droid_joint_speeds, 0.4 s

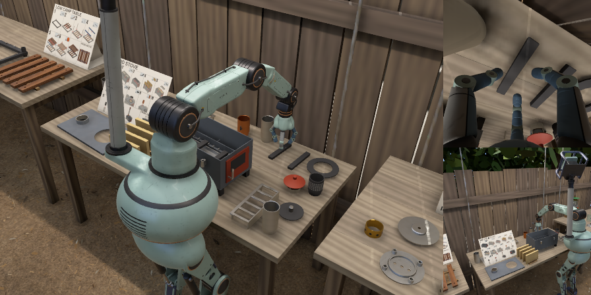R joints 2 78 49 0 48 93, 647 -28 715, 0 0 -100, -9 -100 0, 57, tips 0 -36 147, 32 18 147, -32 19 146. Torso joints 310. Base. Camera -873 -839 1902, 65 49 -58, 61 -79 0

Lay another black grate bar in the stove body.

[0.00, 0.21, -0.19, 0.00, -0.01, 0.02, 0.72, 0.000, 0.012, 0.000, -0.011, -0.006, 0.000, 0.009, -0.007, 0.000, 0.000, 0.000, 0.000, 0.000]
